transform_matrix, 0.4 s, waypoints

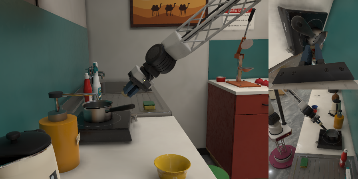R 701 295 203, 60 39 -70, 27 73 63, 14. Camera 43 965 392, 67 -72 -19, -73 -68 -3
matrix: -0.754 0.271 0.598 0.701 0.569 0.725 0.388 0.295 -0.329 0.633 -0.701 0.203; gripper: 0.014

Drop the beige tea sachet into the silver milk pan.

matrix: -0.806 -0.143 0.575 0.756 0.127 0.906 0.403 0.309 -0.578 0.398 -0.712 0.205
